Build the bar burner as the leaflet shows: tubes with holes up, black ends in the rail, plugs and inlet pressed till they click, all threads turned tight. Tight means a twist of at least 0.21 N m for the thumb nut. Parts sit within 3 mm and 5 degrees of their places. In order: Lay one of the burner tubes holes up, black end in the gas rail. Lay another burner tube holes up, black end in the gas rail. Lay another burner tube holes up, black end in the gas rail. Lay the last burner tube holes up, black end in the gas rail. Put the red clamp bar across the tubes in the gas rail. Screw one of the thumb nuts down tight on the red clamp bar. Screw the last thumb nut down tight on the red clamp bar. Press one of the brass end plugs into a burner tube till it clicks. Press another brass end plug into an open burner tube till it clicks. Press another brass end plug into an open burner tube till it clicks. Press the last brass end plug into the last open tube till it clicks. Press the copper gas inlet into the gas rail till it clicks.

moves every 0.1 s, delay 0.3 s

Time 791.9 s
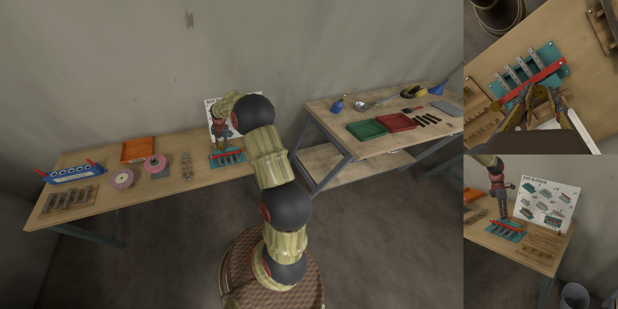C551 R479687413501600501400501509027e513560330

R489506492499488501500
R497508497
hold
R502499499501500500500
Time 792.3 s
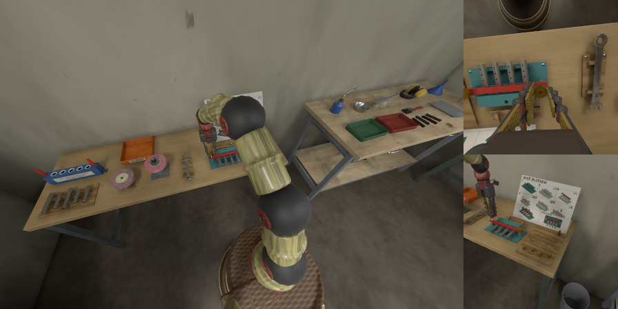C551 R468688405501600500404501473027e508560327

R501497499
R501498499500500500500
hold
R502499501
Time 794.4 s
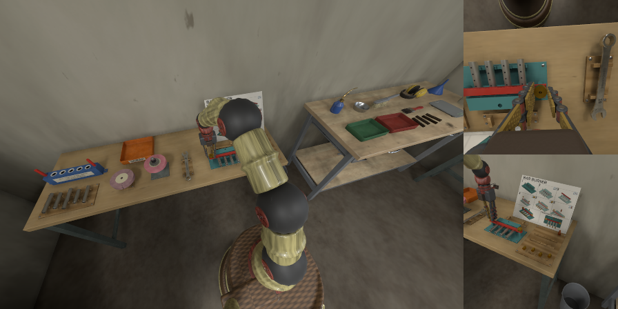C551 R468693406500600500404500473027e507562328

hold
R501498499500513501505
R501498499499528501500
R500498499499542501500
R500498499499551501500
R500498499500554501500
R501498499500555501500
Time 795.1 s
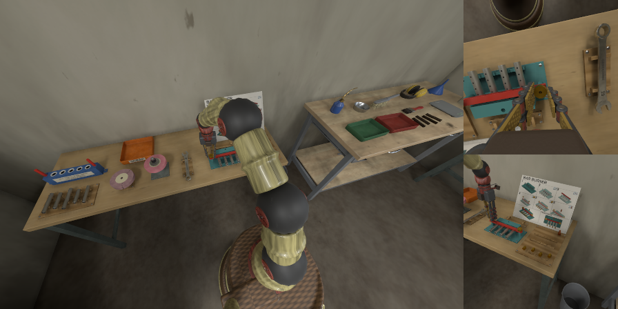C551 R468693406500600500400500501027e507562329

R501498499500556501500
R501498499499556501500
R501498499499555501500
R501498499500555501500
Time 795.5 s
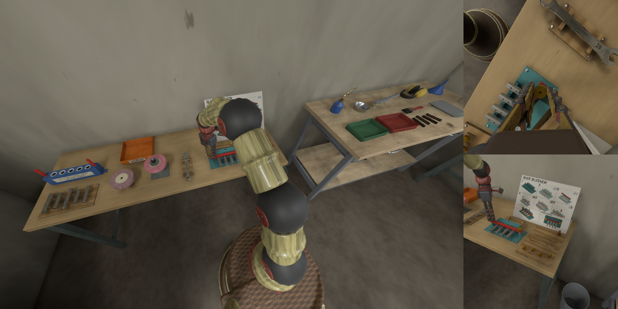C551 R468693406500600500432500573028e507562329

R501498499500555500500
R501499499499555500500
R501499499499556500500
R501499499499556501500
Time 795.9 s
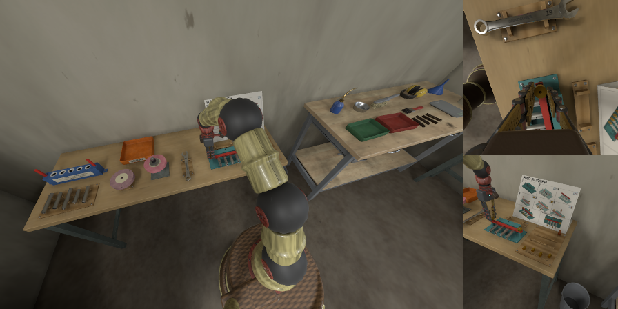C551 R468693406499600500508500600028e507562329

R501499499499555501500
R501499499499555501500
R501499499500555500500
R501499499500555500500
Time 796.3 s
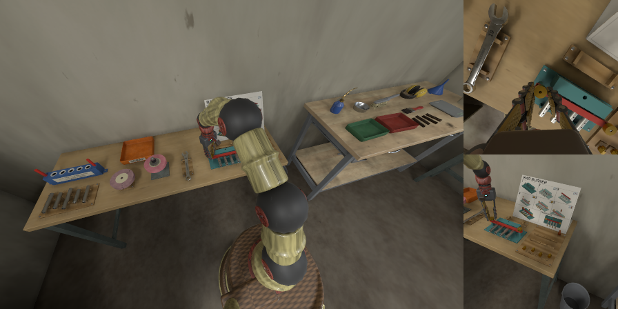C551 R468693406499600500579501561028e507562329

R501499499500555501500
R501499499499555501500
R501499499499555501500
R501499499500555500500
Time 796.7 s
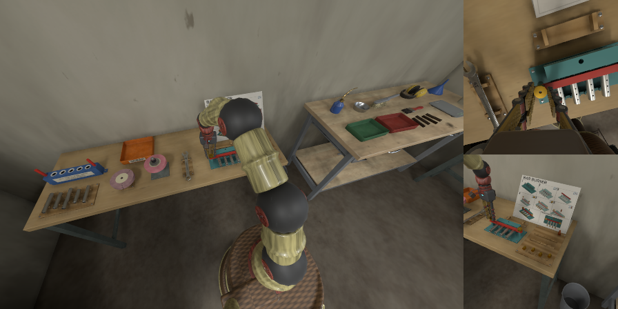C551 R468693406500600500599500484028e507562329

R501499499500555500500
R501499499500555500500
R501499499500556500500
R501499499500556500500
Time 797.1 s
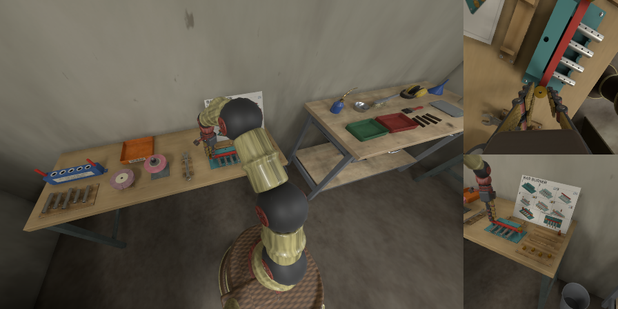C551 R468693406500600500555500416028e507562329

R501499499499555501500
R501499499499553500510
R501499499499545500507
R501499498500535500500
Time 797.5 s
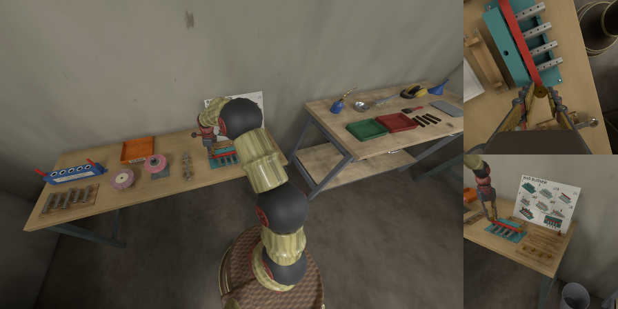C551 R468693406500600500475500403028e507562329

R501499498500520500500
R501499499499504500500
R501498499500487500500
R501498501500473501500
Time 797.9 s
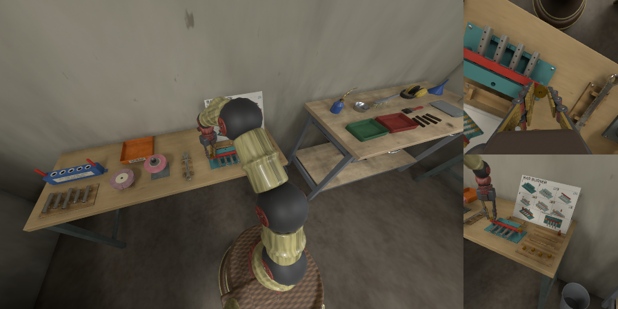C551 R468693406500600500424500435028e507562329

R501498500500460501500
R502498500501450500500
R502498500501445500500
R501498499500445500500
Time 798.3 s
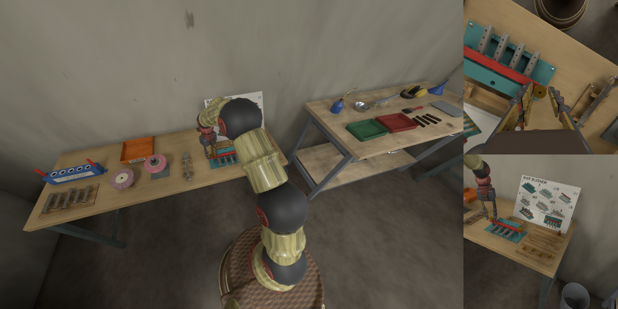C551 R468693406499600499443499418035e507562329

R501498499500445500500
R501498500501445500500
R502498499501445501500
R502498499500445500500
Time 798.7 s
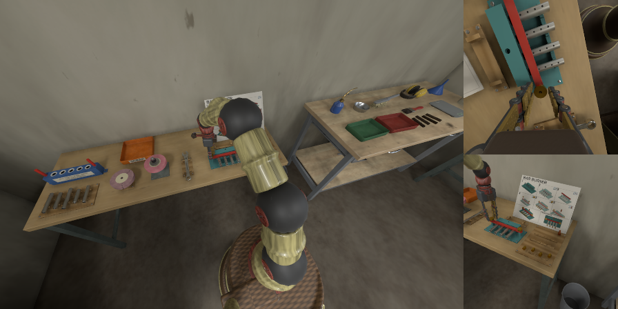C551 R468693406500600499520499402035e507562329

R502498499500445500500
R501499499500445500500
R501499500500445500500
R501498500501445500500
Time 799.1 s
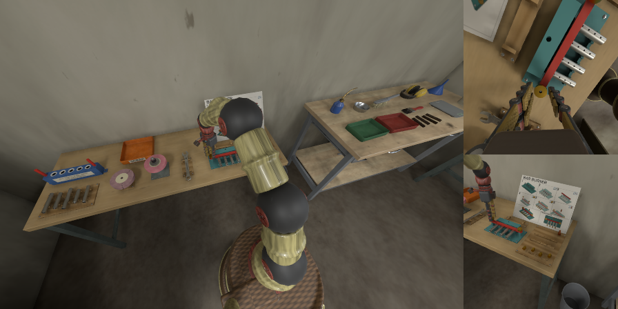C551 R468693406499600500586500449035e507562329

R501498500501445500500
R501498499500445500500
R501499499500445500500
R501499500501445501500
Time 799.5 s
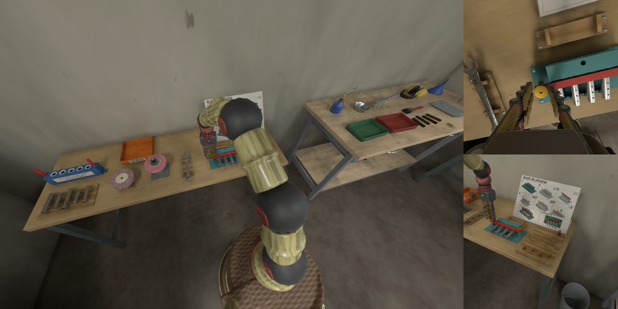C551 R468693406499600500596501529035e507562329

R501498499501445501500
R502498499500445500500
R502498499500445500500
R501499500501445500500
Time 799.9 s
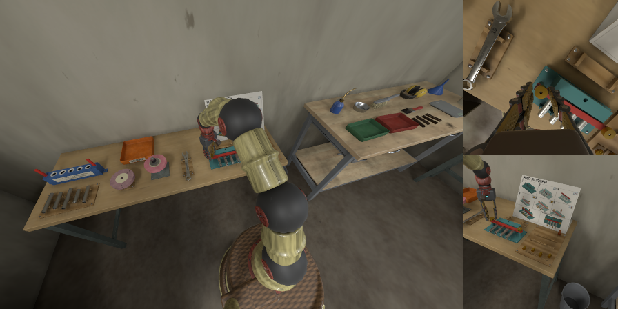C551 R468694406499600500543501590035e507562329

R501498500501445500500
R501498499501445500500
R501498499501445500500
R501498499500445500500
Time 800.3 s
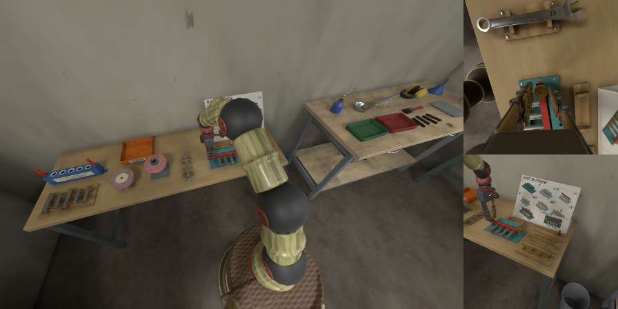C551 R468694406499600499463500593035e507562329

R501498499500445500500
R501499499500447501489
R502498499501455501500
R502498500501466500500
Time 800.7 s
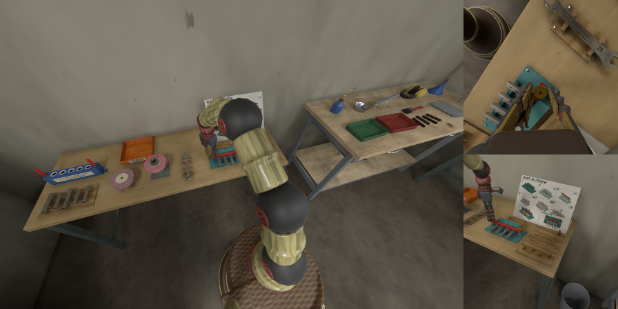C551 R468693406500600499406500535035e507562329

R501498499500481500500
R501499499500493500500
hold
hold
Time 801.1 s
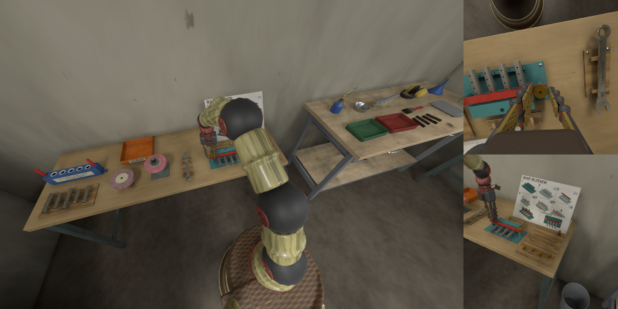C551 R468693406499600500403499476033e507562329

hold
R501498500500500500495
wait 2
R501498500500514500500
R501498500500529500500
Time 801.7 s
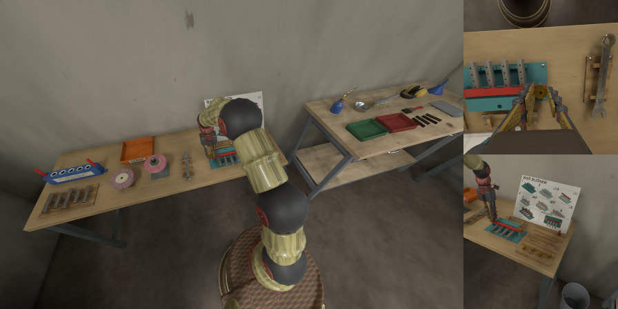C551 R468693406500600499404499473028e507562329

R501498500500541500500
R501498500500550500500
R501498500500555500500
R501498500500555500500
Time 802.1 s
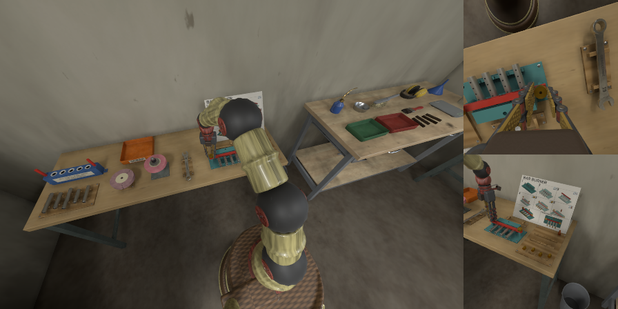C551 R468693406500600499401500510027e507562329

R501498499500555500500
R501498499499555500500
R501498499499555500500
R502498499499555500500
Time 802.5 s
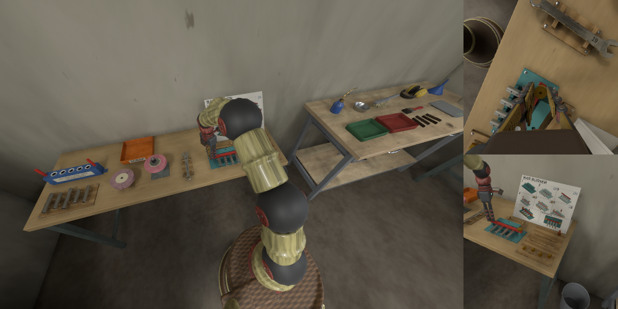C551 R468693406500600500440500580027e507562329

R502498499500555500500
R502498499500555500500
R501498499499555501500
R501498498499553501500
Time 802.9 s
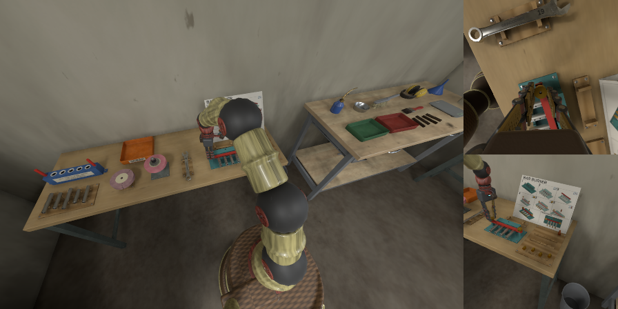C551 R468693406500600500518500598027e507562329

R501498498499540500500
R501498498499526500500
R501498498500520500500
R501498498500518501500
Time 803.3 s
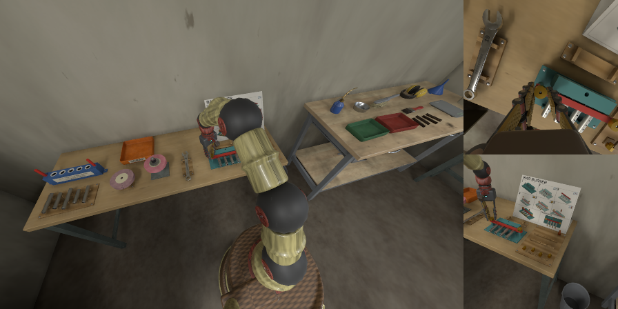C551 R468694406500600500579501561027e507562329

R501498498499518501500
R501498498499521500500
R501498498499533500500
R501498498500547500500
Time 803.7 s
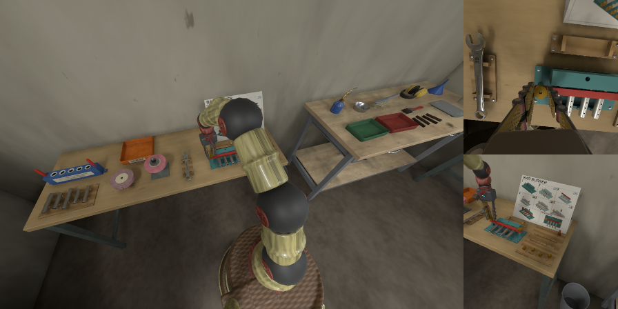C551 R468694406499600500594501535027e507562329

R501498498500554500500
R500498498499555501500
R500498498499555501500
R500497498499555501500
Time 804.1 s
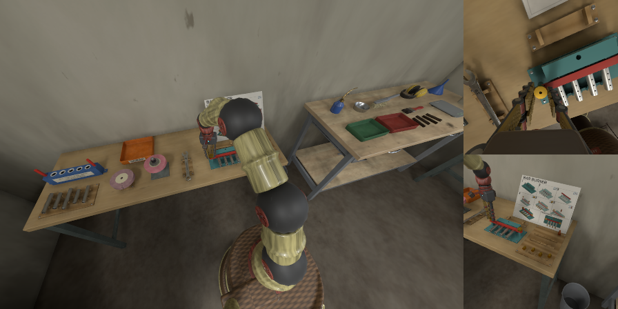C551 R468694406500600500596500473027e507562329

R500497498499555500500
R500497499499555500500
R500497499500555500500
R500497499500553501500
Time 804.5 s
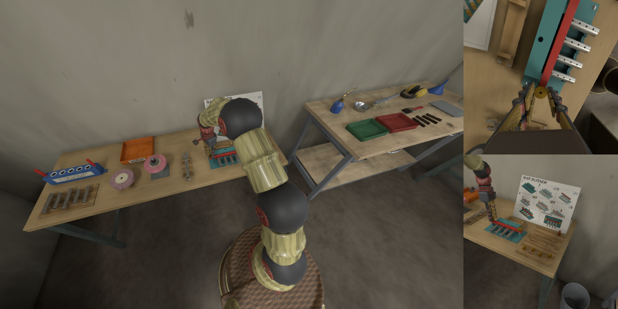C551 R468694406500600499545500411027e507562329

R500497499500540501500
R500497499500526500500
R500497499500519500500
R500497499500518501500
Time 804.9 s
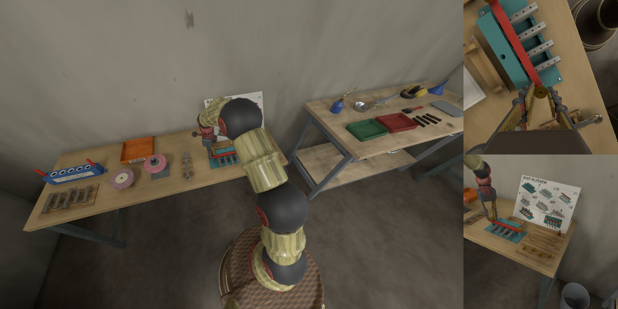C551 R468694406499600500474499403027e507562329

R500497500500518501500
R500497500500519500510
R500497500500524500508
R500497500500527501500
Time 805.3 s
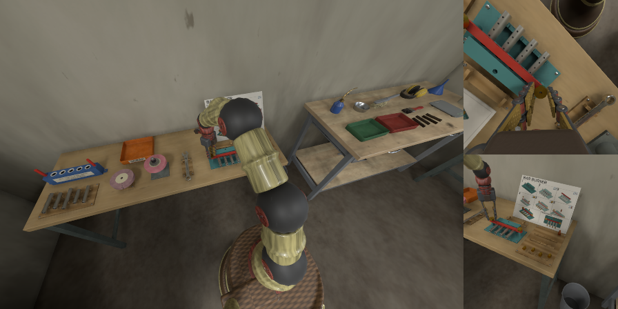C551 R468694406500600499448499415027e507562329

R500497500500518501500
R502498499500504500500
R502499499500487500500
R501499499500473500500
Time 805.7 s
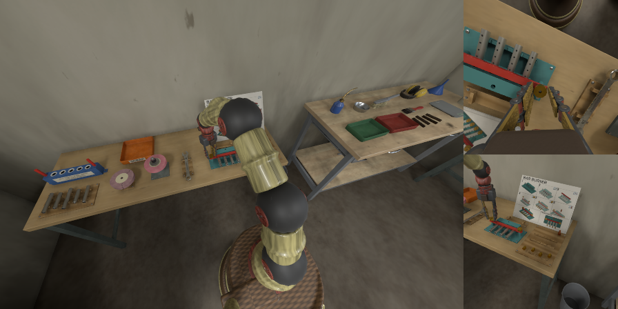C551 R468693406499600499423499436036e507562329

R501499500500459500500
R501498500501450500500
R502498499501446501500
R502498499500445501500
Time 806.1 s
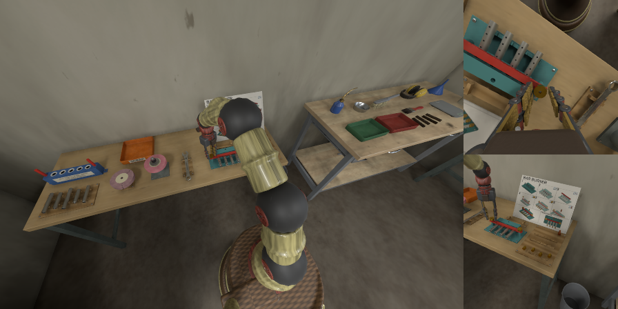C551 R468693406500600499451499413035e507562329

R502498499500445500500
R501498499500445500500
R501498499501445500500
R501499500501445500500
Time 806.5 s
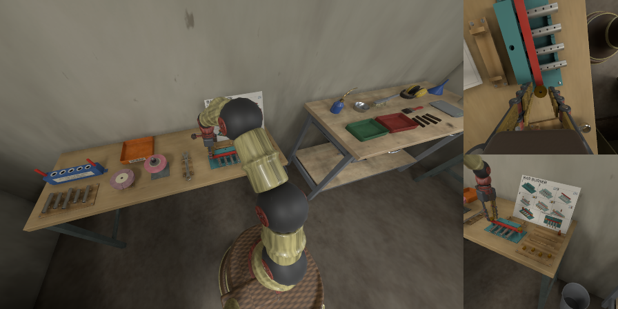C551 R468693406499600499530500405035e507562329

R501498499500445500500
R501498499500445500500
R501498500500445500500
R502499499500445500500
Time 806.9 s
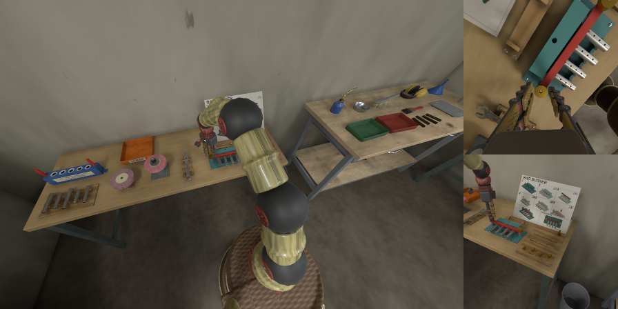C551 R468693406499600499591500458035e507562329

R502499499501445501500
R501498500501445501500
R501497500501445500500
R501499499500445500500
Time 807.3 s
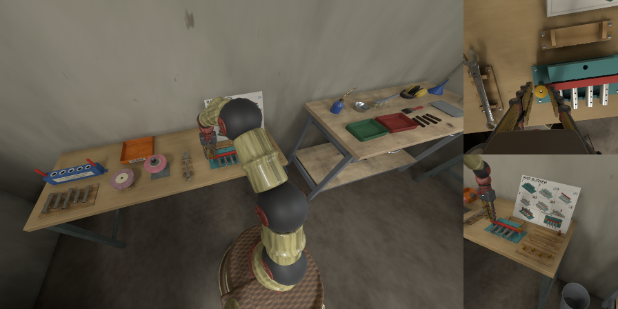C551 R468694406499600499592501539035e507562329

R501499499500445500500
R502498499501445500500
R501498500501445500500
R501498499501445500500
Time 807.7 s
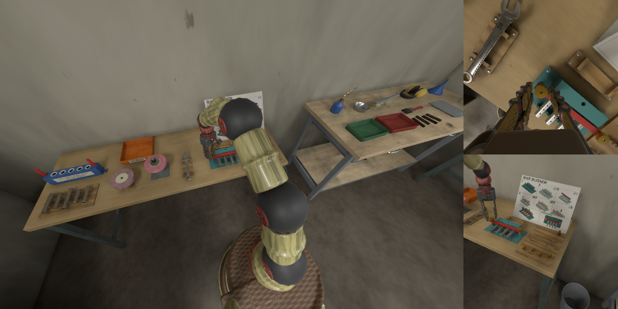C551 R468694406499600499534501594035e507562329

R501499499500445500500
R501498499500445500500
R502498500500445500500
R501498500501445501500
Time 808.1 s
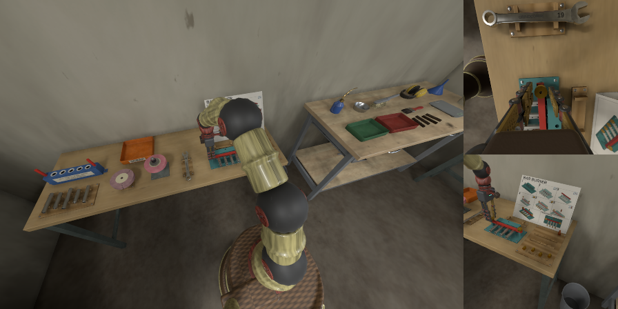C551 R468693406500600499454500589035e507562329

R501498499501445501500
R501498499501447500489
R501498499500455500500
R501499499500465500500
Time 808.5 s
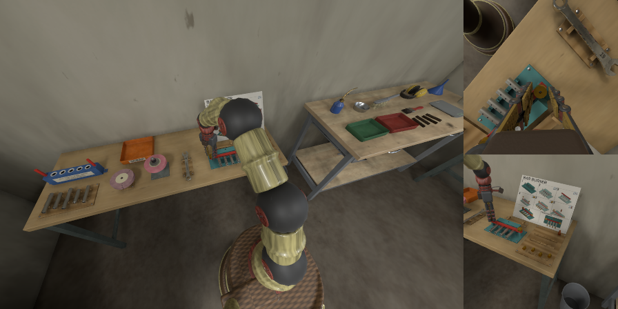C551 R468693406499600500403499526035e507562329

R502499500500481500500
R502498499500494500500
hold
hold
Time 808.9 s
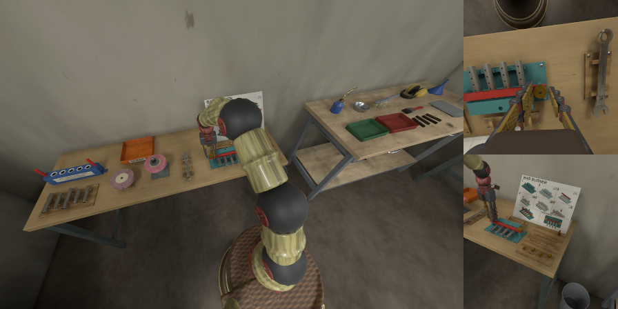C551 R468693406500600499403499474034e507562329

hold
R501498499500500501495
hold
hold
R501498499500513500500
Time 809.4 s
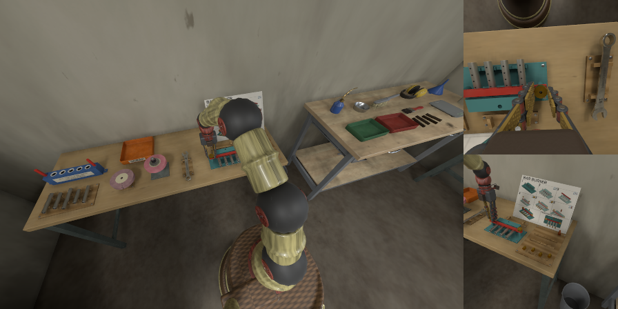C551 R468693406499600499403499474028e507562329

R501498499500528500500
R501498499500541500500
R501498499499550500500
R501498499499554500500
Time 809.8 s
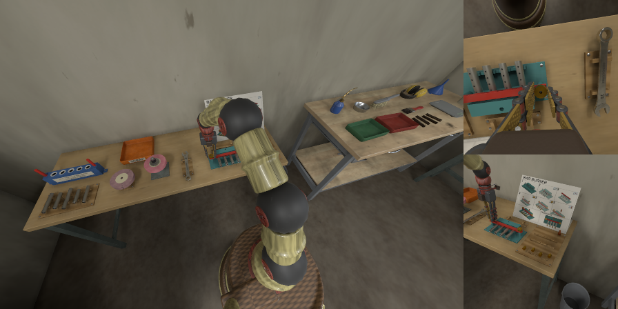C551 R468693406499600500400499494028e507562329

R501498499499555500500
R501498499500555500500
R501498499500555500500
R501498499499555500500
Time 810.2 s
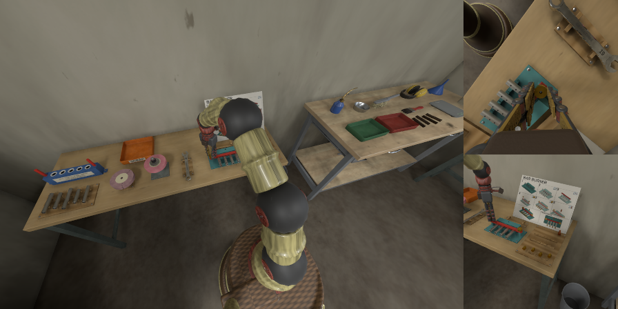C551 R468693406499600499425500566027e507562329

R501498499499553501500
R501498499500540501500
R501498499500526500500
R501498499499520500500
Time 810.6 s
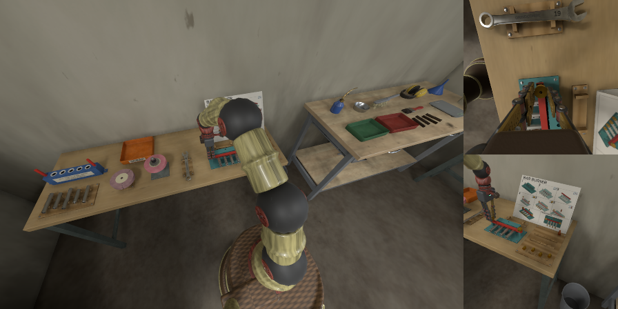C551 R468694406499600500496500600027e507562329

R501498499499518500500
R501498499500518500500
R501498499500521500500
R501498499500533501500
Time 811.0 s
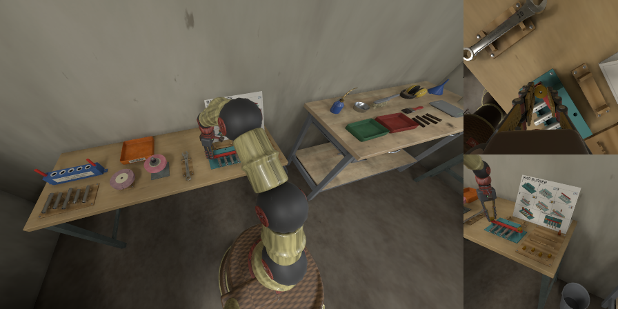C551 R468694406500600499531501595027e507562329

R501498499500547501500
R501498499499554500500
R501498499499555500500
R501498499499555500500
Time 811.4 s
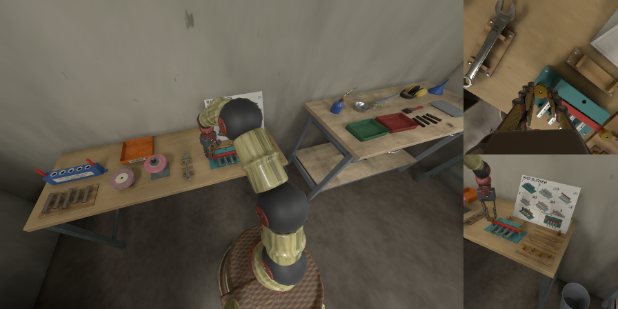C551 R468694406499600500572501569027e507562329

R501498499500555501500
R501498499500555501500
R501497499500555500500
R501497499499555500500
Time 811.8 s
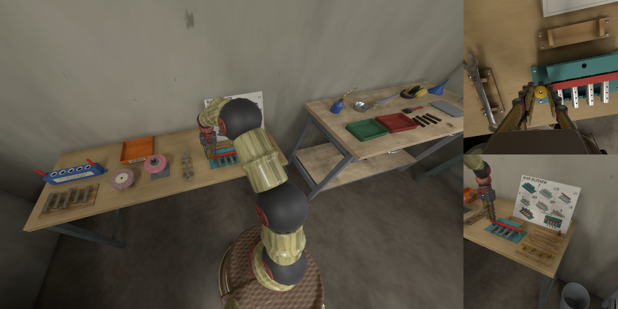C551 R468694406500600500600500493027e507562329

R501497499499555501500
R501497499500555501500
R500497499500555500500
R500497499500555500500
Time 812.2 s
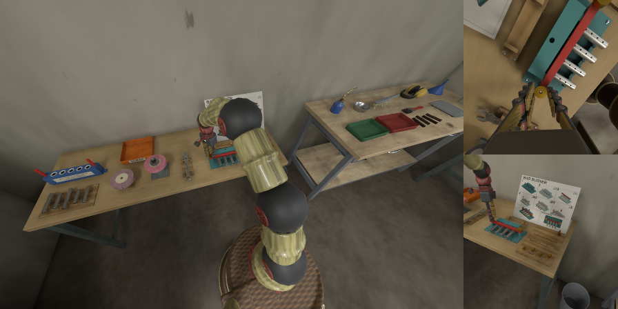C551 R468694406499600499563500422027e507562329

R500497499500555500500
R500497499499555501500
R500497499499554501510
R500497499500546500507
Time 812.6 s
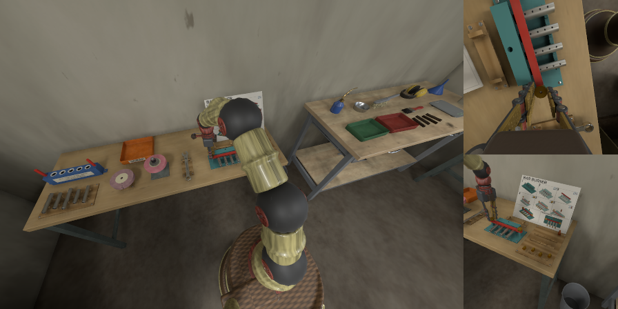C551 R468694406500600500485500401027e507562329

R500497499500535500500
R500497499500519501500
R502498499500504501500
R502499500500488500500
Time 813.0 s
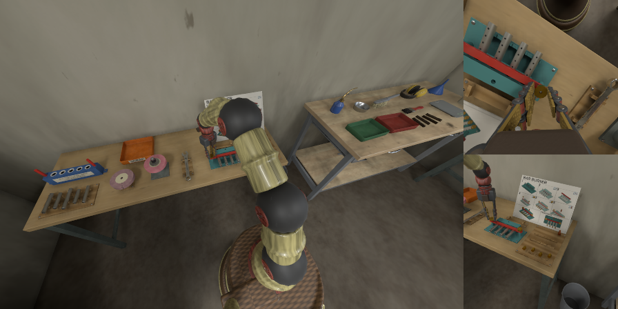C551 R468693406500600500426500432031e507562329

R502499500500473500500
R501498500500459500500
R501498499500450500500
R501498499501446500500
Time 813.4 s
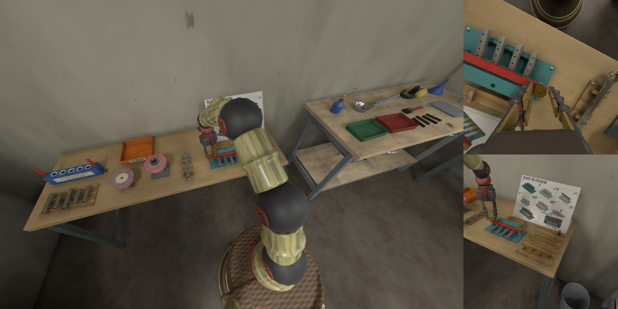C551 R468693406499600499437499422035e507562329

R502498499501445500500
R502498499500445500500
R501499499500445500500
R501499500500445501500
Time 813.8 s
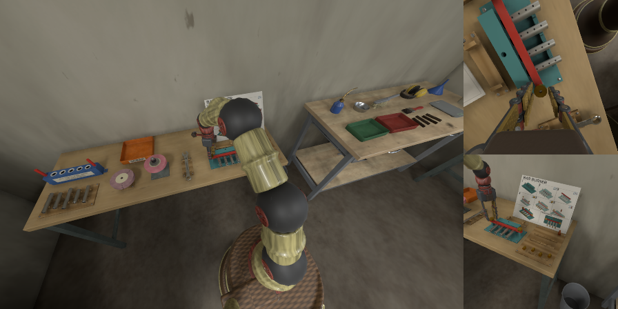C551 R468693406500600500510500401035e507562329

R501498500500445500500
R502498499501445500500
R501498499501445500500
R501498499500445500500
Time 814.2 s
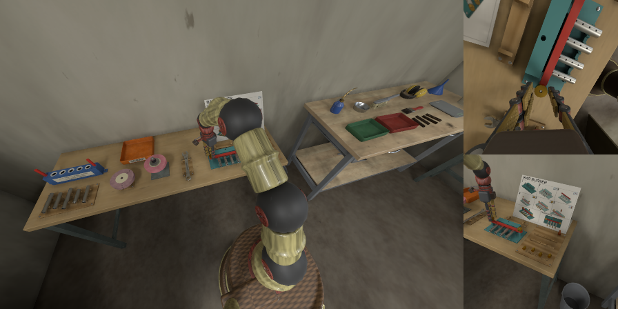C551 R468693406499600499580500440035e507562329

R501498499500445500500
R502499500500445500500
R502498500500445500500
R501498499500445500500
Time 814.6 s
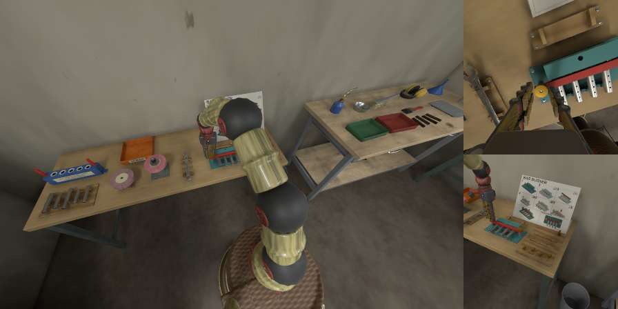C551 R468693406500600499598501519035e507562329

R501498499501445501500
R501498500501445501500
R502498500501445500500
R501499499500445500500
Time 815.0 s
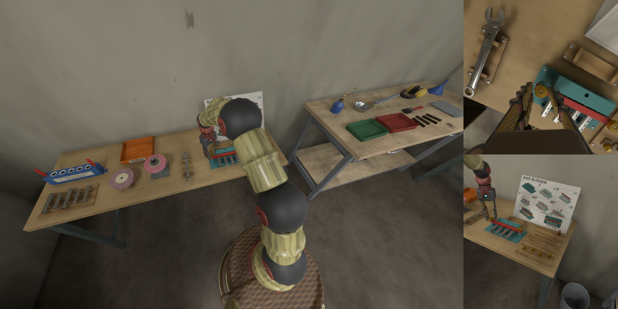C551 R468693406499600499553501585035e507562329

R501499499500445500500
R501498499501445500500
R501498499501445500500
R501498499500445500500
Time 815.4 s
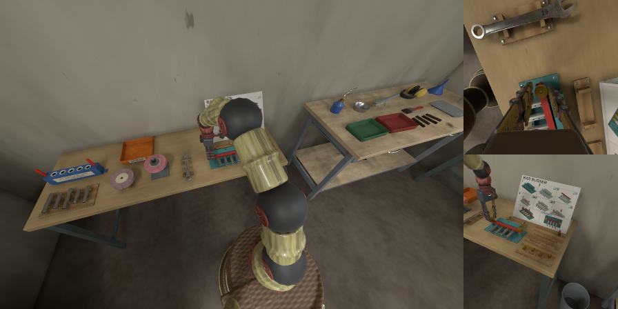C551 R468694406499600499473501596035e507562329

R502498500500445500500
R502498500501445501500
R501498499501447501489
R501498499500455500500
